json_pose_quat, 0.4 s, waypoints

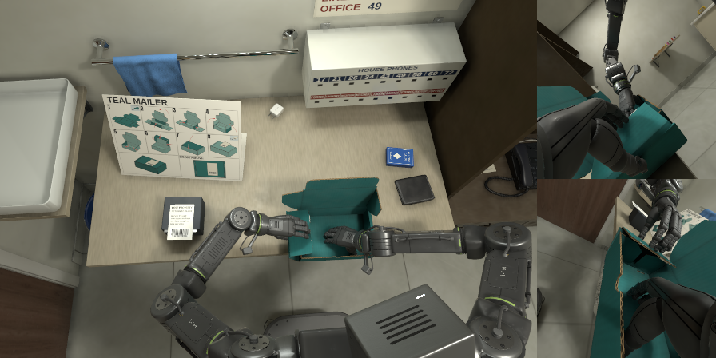R 379 -61 816, -2 -5 -100, 52 85 -5, 81, tips 13 -10 103, 18 89 104, 4 93 104, -11 90 102, -23 87 86. L 408 83 878, -5 -50 -87, 9 86 -50, 58, tips 13 -4 105, 17 -75 105, 4 -75 105, -10 -75 102, -23 -76 91. Base. Camera 110 182 2052, 39 -2 -92, -7 -100 -1
{"right": {"position": [0.379, -0.061, 0.816], "rotation": [0.003, -0.270, -0.963, 0.025], "gripper": 0.081, "thumb": [0.013, -0.010, 0.103], "index": [0.018, 0.089, 0.104], "middle": [0.004, 0.093, 0.104], "ring": [-0.011, 0.090, 0.102], "little": [-0.023, 0.087, 0.086]}, "left": {"position": [0.408, 0.083, 0.878], "rotation": [0.014, -0.049, -0.965, 0.258], "gripper": 0.058, "thumb": [0.013, -0.004, 0.105], "index": [0.017, -0.075, 0.105], "middle": [0.004, -0.075, 0.105], "ring": [-0.010, -0.075, 0.102], "little": [-0.023, -0.076, 0.091]}, "base": [0.000, 0.000, 0.000]}

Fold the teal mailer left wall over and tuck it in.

{"right": {"position": [0.378, -0.064, 0.809], "rotation": [0.010, -0.270, -0.962, 0.041], "gripper": 0.074, "index": [0.017, 0.089, 0.104], "middle": [0.003, 0.081, 0.108], "little": [-0.024, 0.088, 0.086]}, "left": {"position": [0.407, 0.078, 0.867], "rotation": [0.003, -0.051, -0.995, 0.089], "thumb": [0.013, -0.005, 0.104], "little": [-0.023, -0.077, 0.091]}}
